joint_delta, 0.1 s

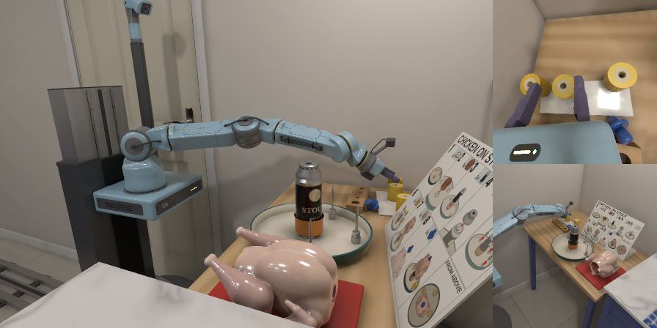R joints -24 83 -60 35 90 32 129, 925 172 86, 83 19 -53, 22 -98 0, 54. Torso joints 472. Base. Camera 899 -835 401, -42 87 -26, 91 42 -5

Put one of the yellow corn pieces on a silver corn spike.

R510521509479505482505500
